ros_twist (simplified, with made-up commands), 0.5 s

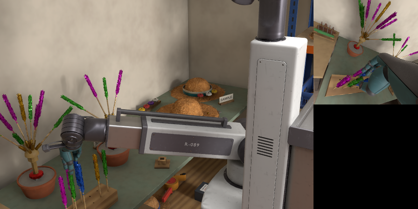R 570 317 1014, 0 0 -100, 86 -51 0, 24, tips 15 28 122, 24 67 123, 7 67 123, -8 31 78, -18 33 70. Base. Camera -310 1002 1696, 54 -75 -40, -82 -57 -5

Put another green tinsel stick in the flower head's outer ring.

twist: {linear: {x: 0.001, y: -0.001, z: -0.031}, angular: {x: 0.00, y: 0.00, z: 0.00}}
gripper: {position: 0.024}
thumb: {thumb_x: 0.000, thumb_y: 0.000, thumb_z: 0.000}
index: {index_x: 0.000, index_y: 0.000, index_z: 0.000}
middle: {middle_x: 0.000, middle_y: 0.000, middle_z: 0.000}
ring: {ring_x: 0.000, ring_y: 0.000, ring_z: 0.000}
little: {little_x: 0.000, little_y: 0.000, little_z: 0.000}
cmd_vel: {linear: {x: 0.000, y: 0.000}, angular: {z: 0.000}}
